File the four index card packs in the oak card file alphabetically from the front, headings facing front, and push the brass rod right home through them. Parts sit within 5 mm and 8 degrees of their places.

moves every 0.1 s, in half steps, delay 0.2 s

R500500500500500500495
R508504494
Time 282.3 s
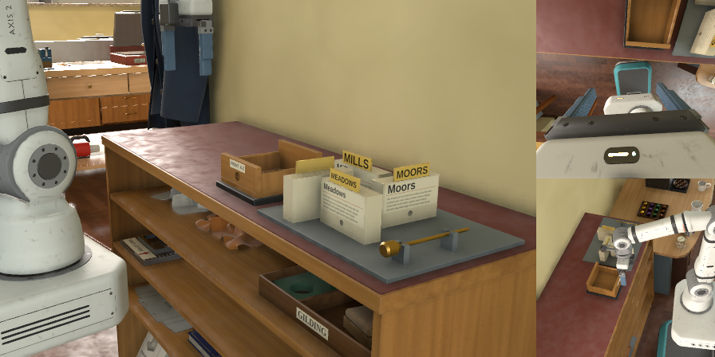C516 R463532545500600499564500423110e404458474

R521508485500502500481
R547518472500504500500
R572528456500506500474
R589534444500508500500
R597536437500510498477
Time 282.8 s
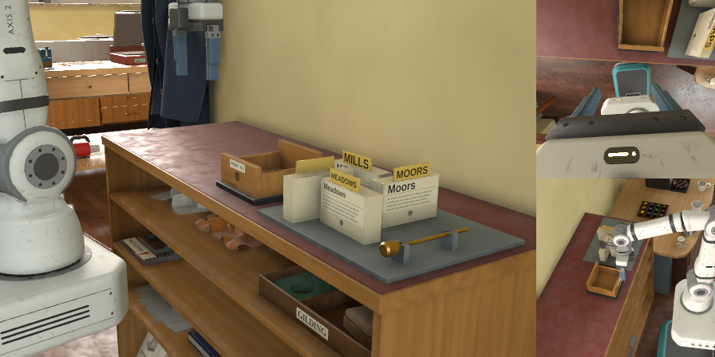C516 R469535540499600499563500422087e405457475

R601538435500510498500
R603538435500510498478
R603540433500510498500
R601540433500508498478
R599538435498508498500
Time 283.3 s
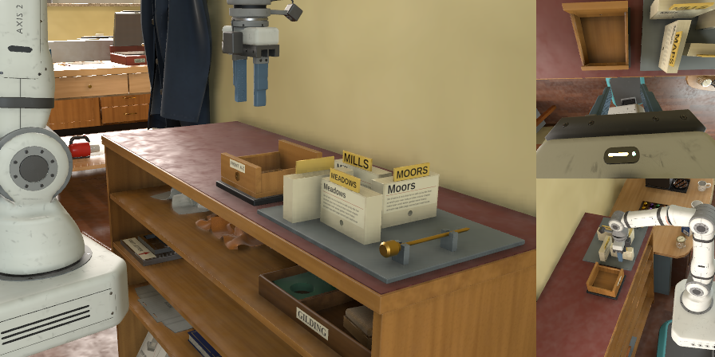C516 R495545524499600500556501417046e414457482

R595534439498508498489
R578528450500508498500
R556520465
R531510482
R512504493
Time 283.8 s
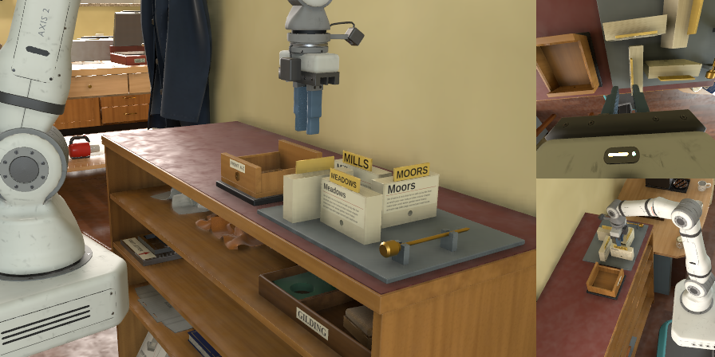C516 R519554508499600501549501413024e434461486

hold
hold
hold
R500512500
R500528500500502500497
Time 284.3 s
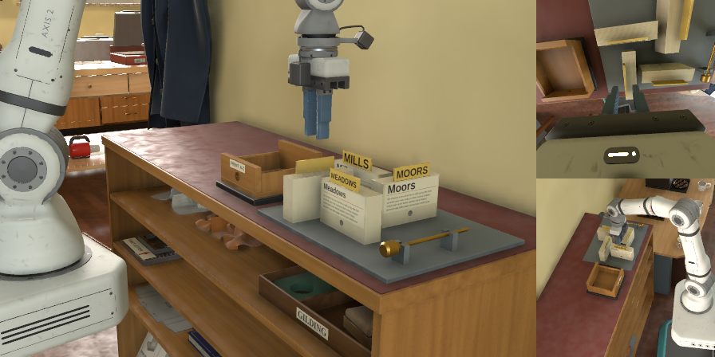C516 R520555507500600500550500413024e436461486

R498546500500502500497
R498556500
R498550498
R500536498
R500518500
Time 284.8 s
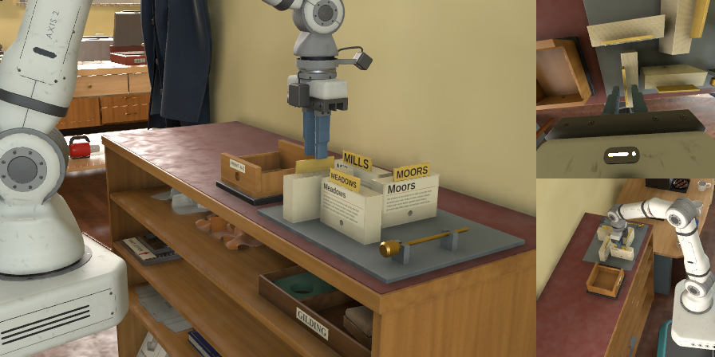C516 R520565507500600500549500413021e439462487

hold
hold
hold
R500500500500500500479
hold
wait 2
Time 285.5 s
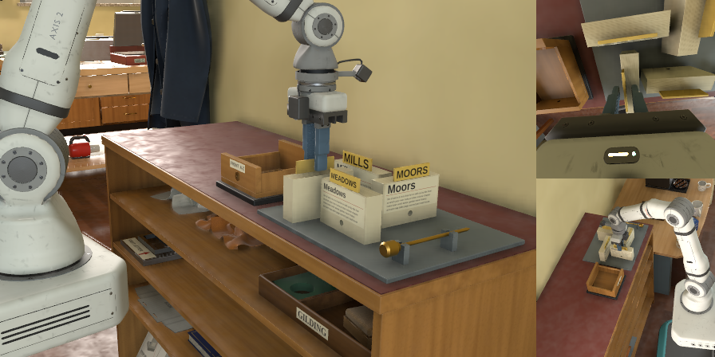C516 R520569507500600500549500413021e441463488

hold
hold
R500490500
R500476500
R496448504500494500500
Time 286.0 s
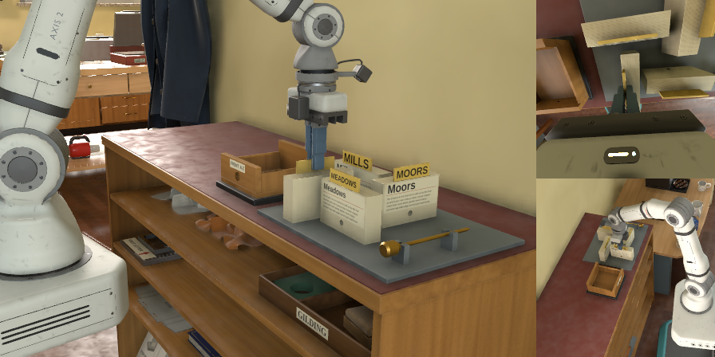C516 R520568507500600500549500413004e441463488

R489420513500484500500
R475410527500464498500
R460424544500442500500
R451448556500428500500
R449472561500422500500
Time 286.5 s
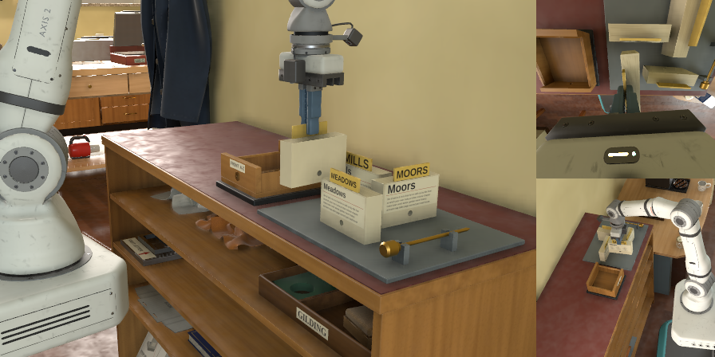C516 R516552511500600500564500423003e433460486

R449488559500422500500
R449496559500422500500
R449498561500422500500
R447498561500422500500
R449498559500424500500
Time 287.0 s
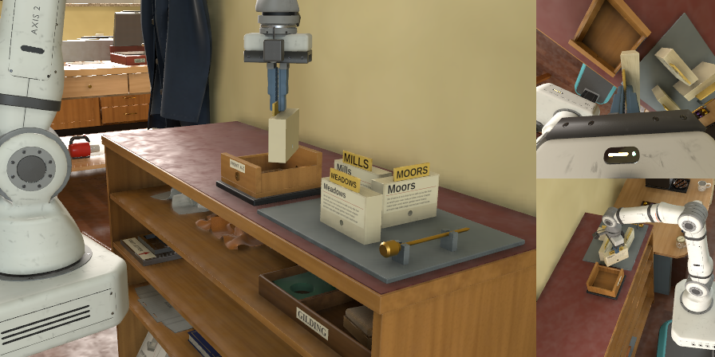C516 R503547526500600500599500484003e424459487

R451498554500426498500
R460500546500438500500
R471500531500458500500
R485498517500476500500
R494498506
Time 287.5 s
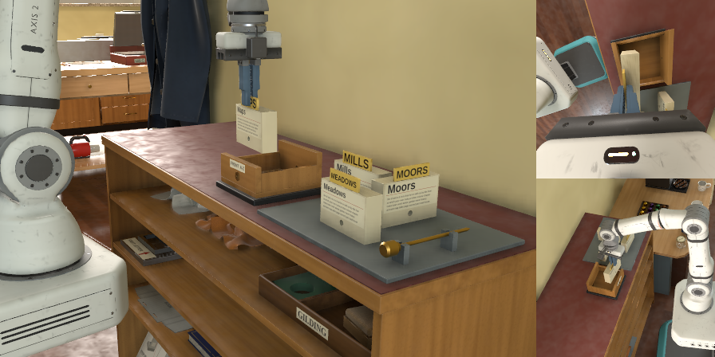C516 R491547540500600500589500545003e420458488

hold
hold
hold
hold
R500512500
R500528500
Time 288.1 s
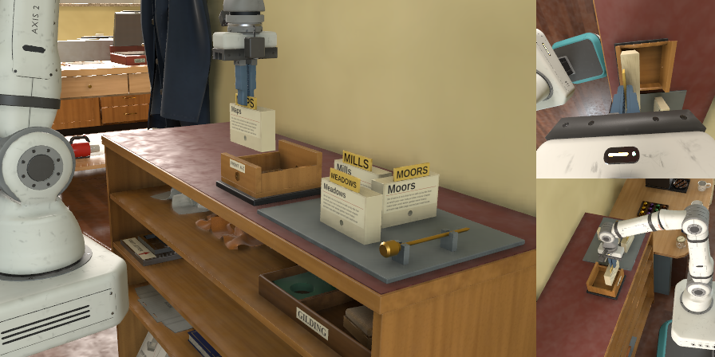C516 R490547542500600500586500551003e419458488

R498540500
R496544498
R496540498
R498532498
R498528498
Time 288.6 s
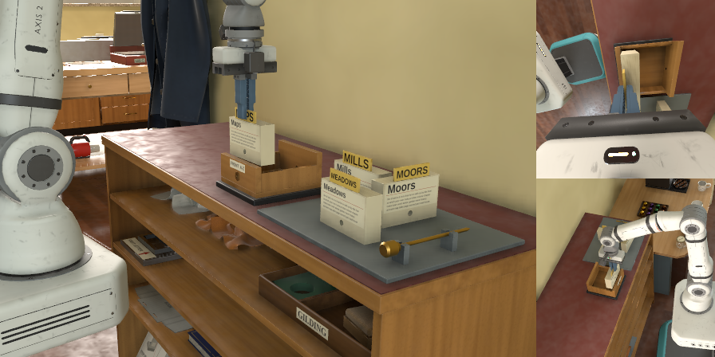C516 R489556542500600500586500551003e422459490

R498530498
R498528498
R500524500
R498518500
R498514500
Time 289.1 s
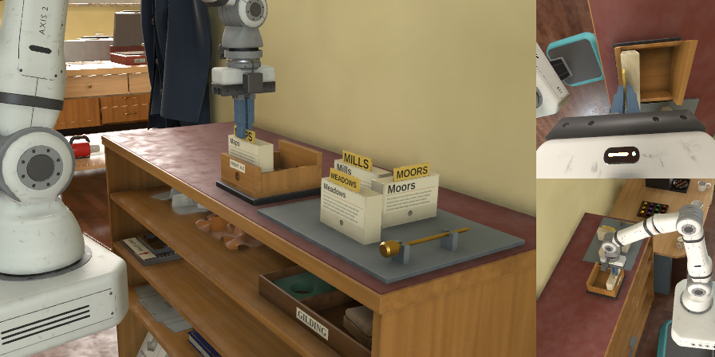C516 R489563542500600500586500551003e424459491

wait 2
R500510500
hold
R500510500498500500520
R500506500
R500502500
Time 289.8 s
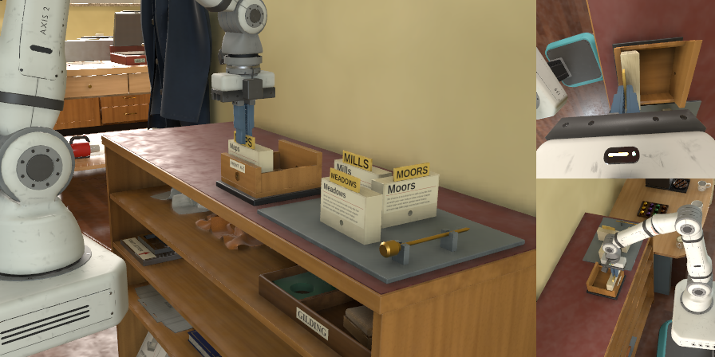C516 R489565541500600500586500551003e425459492

hold
hold
hold
R500496500
R500488500
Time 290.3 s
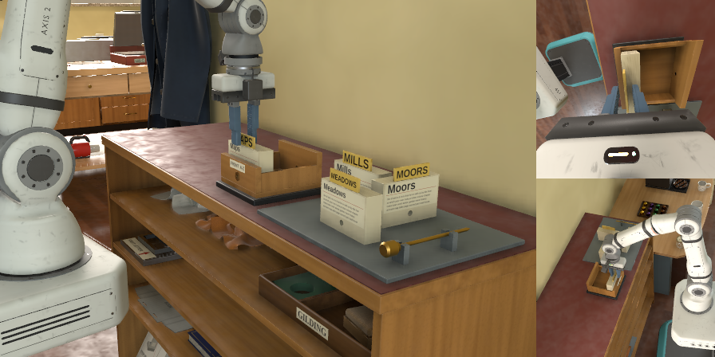C516 R489565541500600500586500551023e425459492

R502476496502500500500
R511462483
R522454465
R543468436500502500500
R562488413
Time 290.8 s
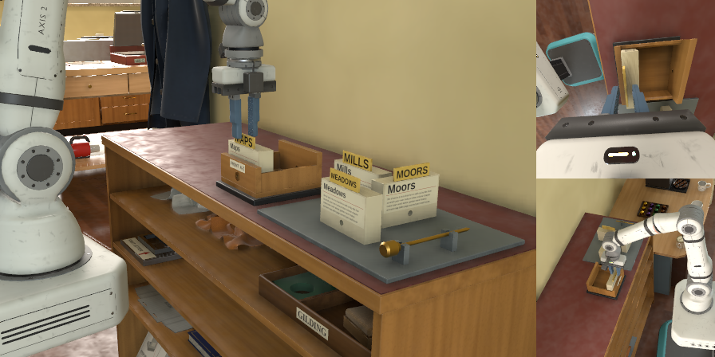C516 R490561540500600500586500551023e423459490

R571500400498502500500
R571500398498502500500
R571500398
R573502396498502498500
R573500398498504498500
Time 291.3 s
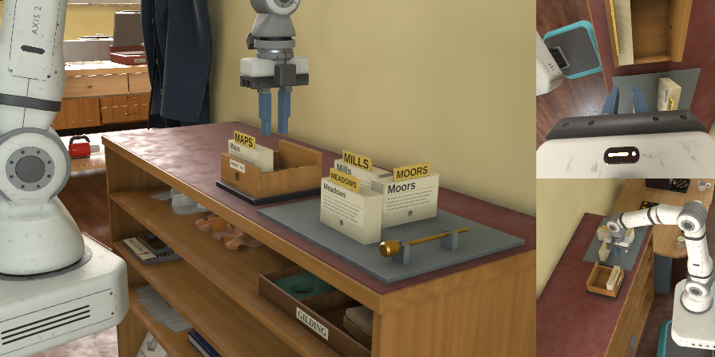C516 R504556519499600501587500550023e426459487

R571500398
R569506403498502500500
R562512411498502500500
R545518436
R526520463
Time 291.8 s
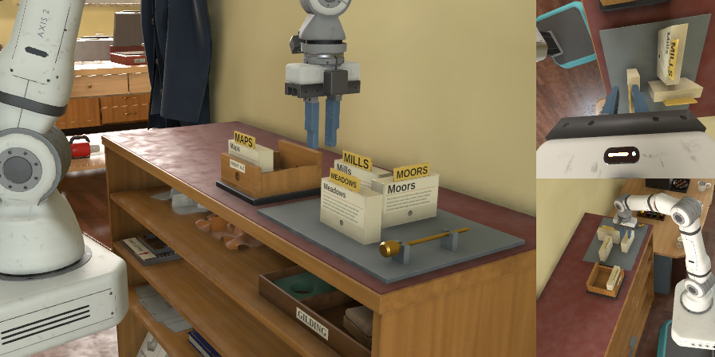C516 R524557490499600501588500548023e440462482

R511514485
hold
hold
hold
hold
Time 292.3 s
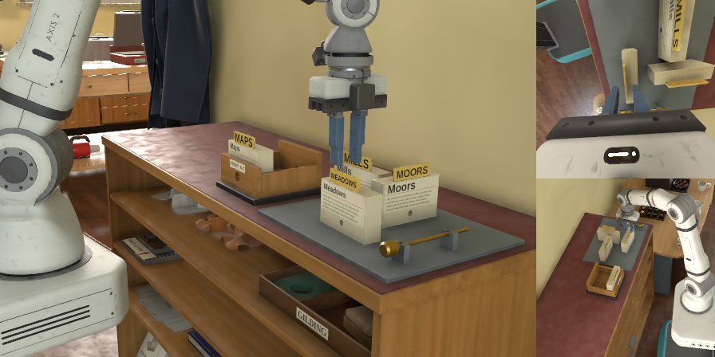C516 R529560483500600500588500547023e444463481

R500516500
R498532502500500500497
R498540502
R500536502
R500522500
hold
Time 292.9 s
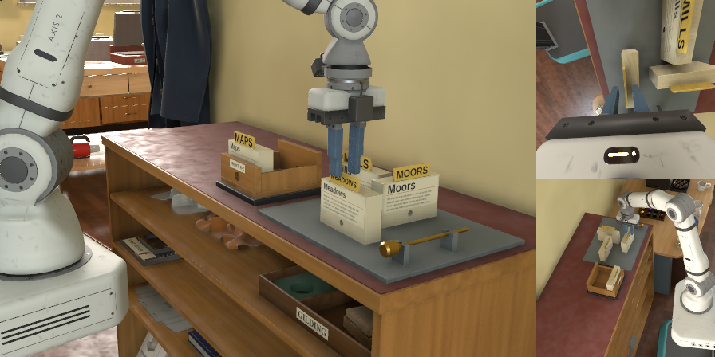C516 R529566483500600500588500547022e446464481

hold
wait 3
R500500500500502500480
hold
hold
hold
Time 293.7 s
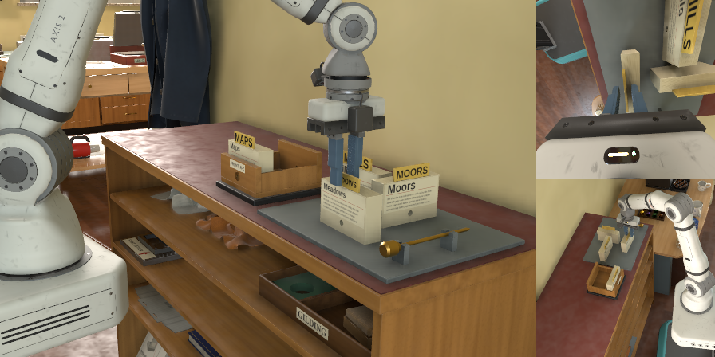C516 R529569483500600500588500547020e447465481

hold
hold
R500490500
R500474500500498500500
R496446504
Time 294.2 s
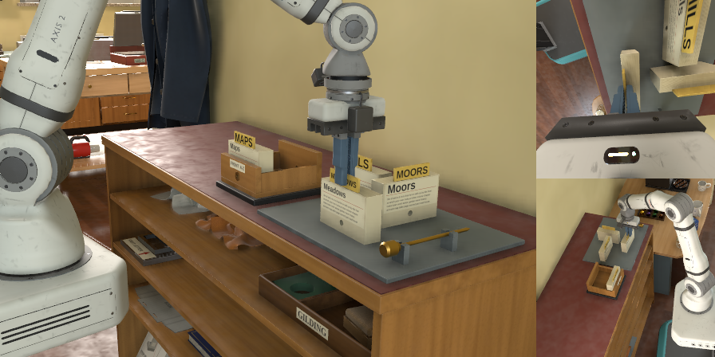C516 R529569483499600500588501547004e447465481

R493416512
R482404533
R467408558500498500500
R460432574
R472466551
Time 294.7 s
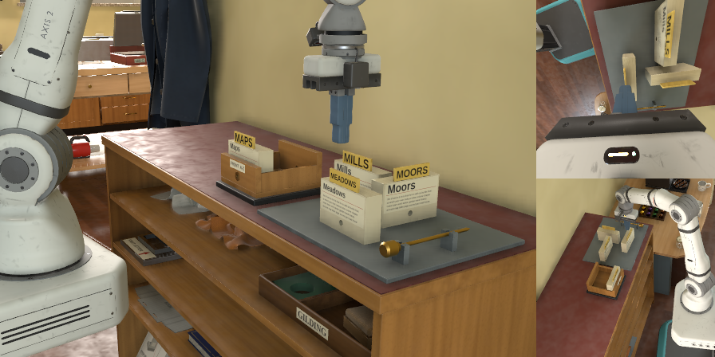C516 R527551488500600500588500547000e440462482

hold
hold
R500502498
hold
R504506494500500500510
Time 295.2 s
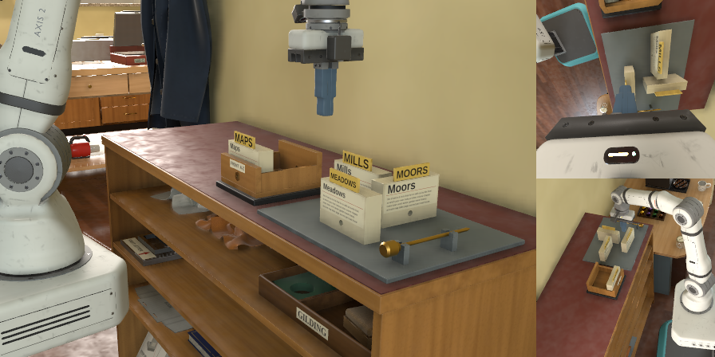C516 R522544496500600500588500548000e433460483

R509518484500500500508
R517540469500500500519
R526564449500502500500
R529572443500502500517
R524556453
